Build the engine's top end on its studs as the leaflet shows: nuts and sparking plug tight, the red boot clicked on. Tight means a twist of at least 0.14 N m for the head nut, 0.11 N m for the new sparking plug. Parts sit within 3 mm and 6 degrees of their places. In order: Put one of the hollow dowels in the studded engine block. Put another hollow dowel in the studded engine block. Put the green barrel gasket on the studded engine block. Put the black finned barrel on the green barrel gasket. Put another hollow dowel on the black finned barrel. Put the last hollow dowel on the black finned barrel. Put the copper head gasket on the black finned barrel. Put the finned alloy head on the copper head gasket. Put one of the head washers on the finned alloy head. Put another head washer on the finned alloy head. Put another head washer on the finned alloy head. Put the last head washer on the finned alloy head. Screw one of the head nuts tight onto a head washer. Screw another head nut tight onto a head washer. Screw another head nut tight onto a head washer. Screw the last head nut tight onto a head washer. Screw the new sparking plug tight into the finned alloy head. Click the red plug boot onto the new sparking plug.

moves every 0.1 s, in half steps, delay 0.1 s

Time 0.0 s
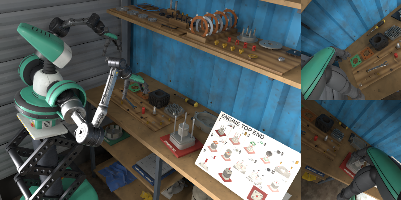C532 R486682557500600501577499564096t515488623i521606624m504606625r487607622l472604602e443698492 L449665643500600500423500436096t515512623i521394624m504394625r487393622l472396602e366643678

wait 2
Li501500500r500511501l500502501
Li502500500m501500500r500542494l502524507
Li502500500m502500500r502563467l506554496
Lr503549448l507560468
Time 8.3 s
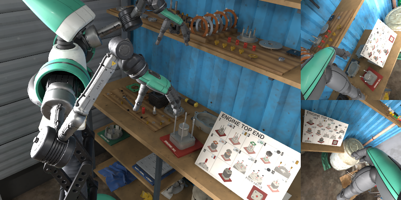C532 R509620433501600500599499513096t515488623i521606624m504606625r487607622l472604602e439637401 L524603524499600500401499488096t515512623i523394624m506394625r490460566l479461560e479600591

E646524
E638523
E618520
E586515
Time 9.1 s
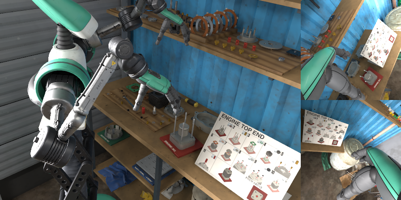C532 R509620433501600500599499513096t515488623i521606624m504606625r487607622l472604602e439637401 L524603524499600500401499488096t515512623i523394624m506394625r490460566l479461560e479600591

hold
hold
hold
L501514504500498500500t500496501i500507501m500504500e499500513
L501532510500496500500t500491501i500512501m500509500e496498527
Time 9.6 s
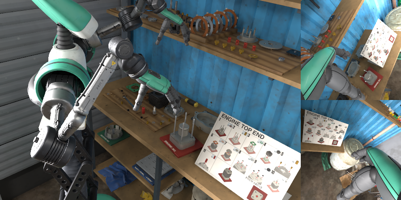C532 R509620433501600500599499513096t515488623i521606624m504606625r487607622l472604602e439637401 L524603524499600500401499488096t515512623i523395624m506394625r490460566l479461560e479600591

L503558517500494500500t500489501i501514500m500512500e491500545
L504580524500492500500t500487500i501512500m500512500e487498555
L505602531500488500500t500488500i500512500m500512500e484502561
L505618537500486500500t500488500i500513500m500512500e493522555
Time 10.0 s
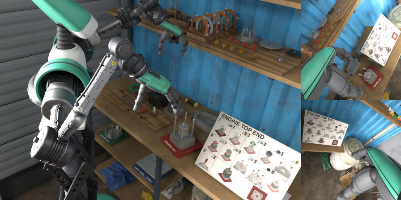C532 R509620433501600500599499513096t515488623i521606624m504606625r487607622l472604602e439637401 L525617528500600500401500483072t515497624i524412625m506408625r490460566l479461560e477600599

L507628538500486500500t500487500i500512500m500512500e503546548
L507628535500486500500t500488500i500512500m500512500e505554542
L507626535500486500500t500490500i500507500m500512500e505556537
L505624537500486500500t500491500i500505500m500511500e503554534
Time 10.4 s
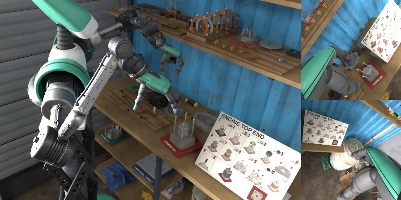C532 R509620433501600500599499513096t515488623i521606624m504606625r487607622l472604602e439637401 L527644536500600500404500473041t515482624i524428625m506424625r490460566l479461560e477608610

L505626537500486500500t500496500i500503500m500505500e501552527
L504626538500486500500t500497500m500503500e500556525
L498620544500486500500e496552527
L494614551500486500500t500492498i499504499m500505498r500500499l500500498e488546534
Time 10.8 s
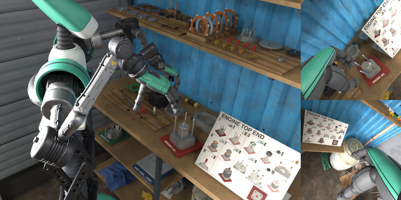C532 R509620433501600500599499513096t515488623i521606624m504606625r487607622l472604602e439637401 L528670544500600500407500463029t515476624i524432625m506432625r490460566l479461560e477619616

L484606564500484500500t500499500i500501500m500501500r500501500l500500499
L473600575500484500500t500494499i500503499m500503499r500500499
L464592583500486500500t500502501i500498501m500498501r500500501l500500501
L460588590501486501500
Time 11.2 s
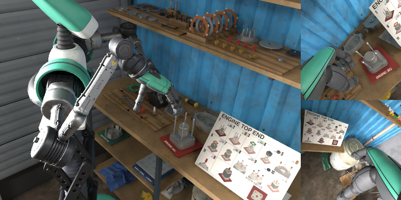C532 R509620433501600500599499513096t515488623i521606624m504606625r487607622l472604602e439637401 L524693558500600499412500453021t515471624i524435625m506435625r490460565l479461559e473629625

L458586592501484501500
L458586592500484500500
L458586592501486499500
L458586592501486499500
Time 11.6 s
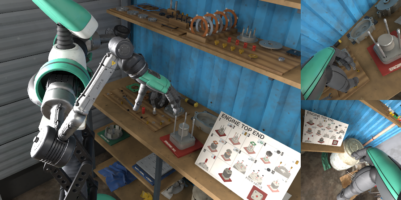C532 R509620433501600500599499513096t515488623i521606624m504606625r487607622l472604602e439637401 L516711577500600499418499443026t515474624i523432626m506433625r490460566l479461560e462638637

L460584590500486500500
L461584586500486500500e448520529
L468580571501488501500e465516518
L476576555501490501500e476520510
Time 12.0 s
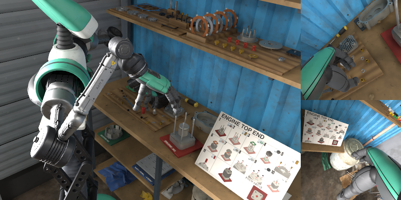C532 R509620433501600500599499513096t515488623i521606624m504606625r487607622l472604602e439637401 L507731597500600500424500435026t515474624i523432626m506433625r490460566l479461560e448644646

L484564532500494500500e492520500
L491552517
L497536506
L500522503
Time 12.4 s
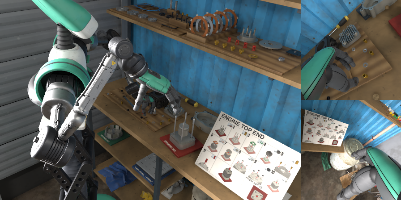C532 R509620433501600500599499513096t515488623i521606624m504606625r487607622l472604602e439637401 L505743602499600500426499433026t515474624i523432626m506433625r490460566l479461560e447648646

L501510499
hold
hold
L500498500
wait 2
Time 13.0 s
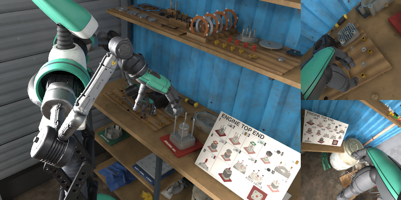C532 R509620433501600500599499513096t515488623i521606624m504606625r487607622l472604602e439637401 L505744602500600500426500433026t515474624i523432626m506433625r490460566l479461560e448649645

Le493508501
Le479524504
Le467536504
Le463542503
Le465538501
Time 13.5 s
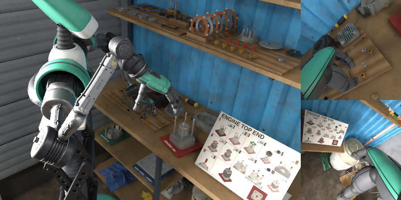C532 R509620433501600500599499513096t515488623i521606624m504606625r487607622l472604602e439637401 L505744602499600500426499433026t515474624i523432626m506433625r490460566l479461560e442655646

Le465540498
Le466538497
Le466538494
L500500500501500499500e466540491
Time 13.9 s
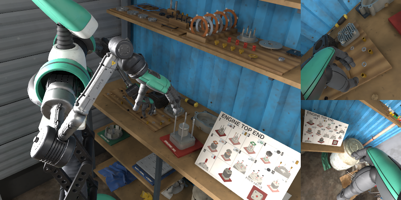C532 R509620433501600500599499513096t515488623i521606624m504606625r487607622l472604602e439637401 L505744602499600500426499432026t515474624i523432626m506433625r490460566l479461560e436661646

Le466540488
Le466540486
L499500499e463542483
Le462544479
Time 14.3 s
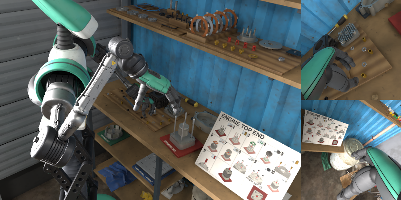C532 R509620433501600500599499513096t515488623i521606624m504606625r487607622l472604602e439637401 L505744602500600500426500432026t515474624i523432626m506433625r490460566l479461560e429669644

Le462544476
Le462546470
L501500499e461548463
Le459550456
